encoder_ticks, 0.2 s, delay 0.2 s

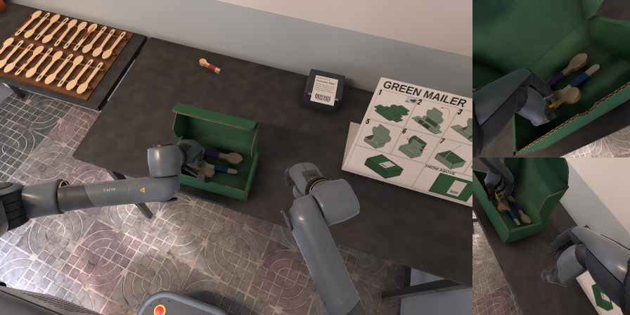R joints 4 53 -17 125 45 -64 12, 536 -239 916, 0 0 -100, 88 47 0, 30, tips 16 23 124, 26 70 125, 6 70 125, -15 70 121. L joints 31 35 -60 102 12 -73 71, 568 61 813, -6 -1 -100, -100 -2 6, 7, tips 16 -32 124, 24 -54 124, 6 -55 124, -13 -55 121. Torso joints 690. Base. Camera 204 -185 1659, 45 14 -88, 31 -95 0
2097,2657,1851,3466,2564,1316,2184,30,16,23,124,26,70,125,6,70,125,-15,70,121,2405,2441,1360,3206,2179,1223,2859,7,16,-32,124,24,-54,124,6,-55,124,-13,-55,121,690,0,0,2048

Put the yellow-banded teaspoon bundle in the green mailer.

2102,2656,1850,3463,2566,1314,2183,31,17,23,124,25,70,125,6,71,125,-15,70,121,2404,2436,1354,3191,2182,1228,2858,8,16,-32,123,24,-56,124,6,-57,124,-13,-56,121,689,0,0,2048
